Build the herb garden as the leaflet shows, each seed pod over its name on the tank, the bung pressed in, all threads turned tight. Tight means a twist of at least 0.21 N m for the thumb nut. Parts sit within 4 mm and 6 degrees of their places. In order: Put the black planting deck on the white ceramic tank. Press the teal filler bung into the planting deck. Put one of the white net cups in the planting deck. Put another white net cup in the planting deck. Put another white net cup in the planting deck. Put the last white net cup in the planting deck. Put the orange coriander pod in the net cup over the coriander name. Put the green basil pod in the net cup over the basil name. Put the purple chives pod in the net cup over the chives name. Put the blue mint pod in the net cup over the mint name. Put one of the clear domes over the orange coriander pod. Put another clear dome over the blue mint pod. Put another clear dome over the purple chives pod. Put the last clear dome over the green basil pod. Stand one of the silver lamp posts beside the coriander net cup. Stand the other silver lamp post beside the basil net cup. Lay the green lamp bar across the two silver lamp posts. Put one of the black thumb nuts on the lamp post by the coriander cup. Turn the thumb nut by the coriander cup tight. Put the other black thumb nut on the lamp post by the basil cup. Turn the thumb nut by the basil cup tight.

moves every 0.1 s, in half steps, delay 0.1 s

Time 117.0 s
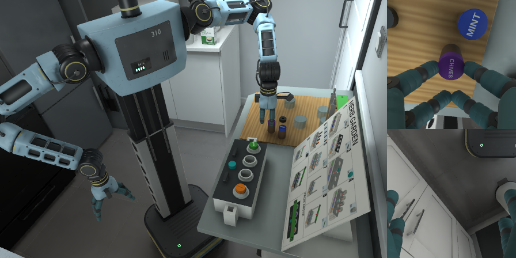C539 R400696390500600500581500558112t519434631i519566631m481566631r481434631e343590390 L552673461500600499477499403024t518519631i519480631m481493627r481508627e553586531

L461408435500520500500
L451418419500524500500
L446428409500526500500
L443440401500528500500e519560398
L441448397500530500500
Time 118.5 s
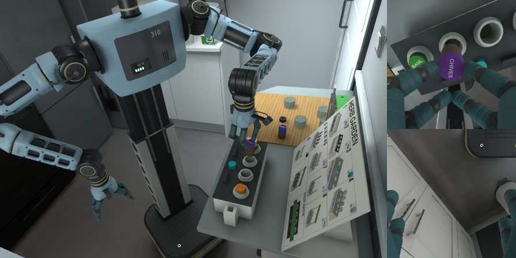C539 R400696390500600500581500558112t519434631i519566631m481566631r481434631e343590390 L522652411500600501432500427024t518519631i519480631m481493627r481508627e551606481

hold
hold
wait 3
L502500504
hold
L502500504500502500500
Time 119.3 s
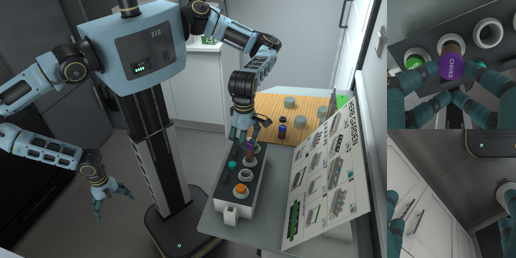C539 R400696390500600500581500558112t519434631i519566631m481566631r481434631e343590390 L522654411500600500432500427024t518519631i519480631m481493627r481508627e551607481

hold
L500498503
hold
hold
L499504502
L499508502
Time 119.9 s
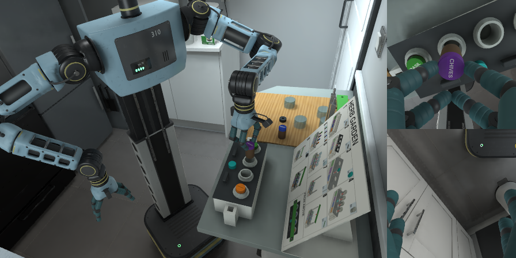C539 R400696390500600500581500558112t519434631i519566631m481566631r481434631e343590390 L522654411500600500431500427024t518519631i519480631m481493627r481508627e551607481

L499512502
L499514502
L500518503
L500524503
L499536504
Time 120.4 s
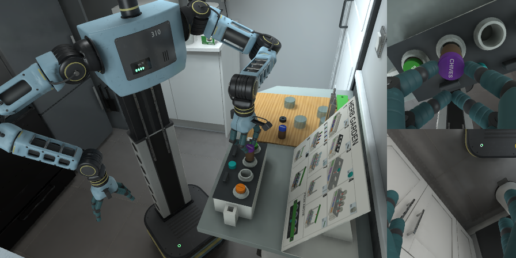C539 R400696390500600500581500558112t519434631i519566631m481566631r481434631e343590390 L522657411500600500431500427024t518519631i519480631m481493627r481508627e551608481

L499546504
L500548503
L500544503
L500532503
L500520503
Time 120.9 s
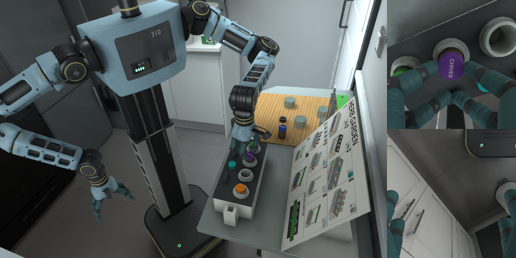C539 R400696390500600500581500558112t519434631i519566631m481566631r481434631e343590390 L522666411500600500432500427024t518519631i519480631m481493627r481508627e550610482

hold
hold
L500500503
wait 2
Lt500495499i500508498
L500498503t500501500i500501500m500501500r500501500
Lt500502500i500498500m500498500r500502500
L500496503t500504500i500496500m500495501r500504501
